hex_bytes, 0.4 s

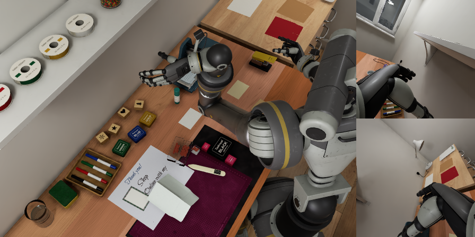R 371 945 951, -91 0 42, 40 22 89, 60, tips 13 -11 103, 13 88 104, 5 36 63, -8 33 57, -18 32 50. L -83 776 699, -82 29 49, 51 0 86, 81, tips 13 10 103, 18 -89 104, 3 -89 105, -11 -90 102, -24 -88 86. Camera 1267, -1 84 55, 100 1 0

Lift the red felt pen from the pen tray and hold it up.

80080080080080080040F8008008008008008008008008008008008008008008006EC8199FB7D170B8D1000800800800800800800800800800800800800800800800
